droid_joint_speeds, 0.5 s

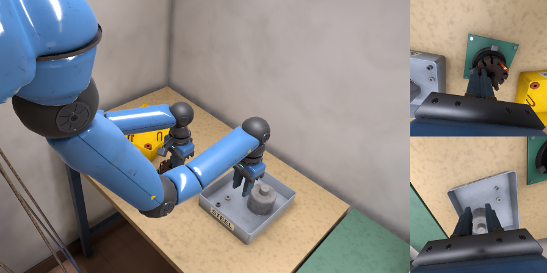R joints 5 22 84 0 -106 0, 567 -260 1015, 0 0 -100, 10 100 0, 31. L joints -30 24 71 0 -95 30, 515 -30 959, 0 0 -100, -1 100 0, 5. Torso joints 845. Base. Camera -97 -648 1810, 59 50 -63, 70 -71 10

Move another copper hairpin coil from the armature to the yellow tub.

[0.00, 0.01, -0.01, 0.00, 0.00, 0.00, 0.68, 0.05, 0.02, 0.37, 0.01, -0.38, -0.02, 1.00, 0.000, 0.000, 0.000, 0.000]
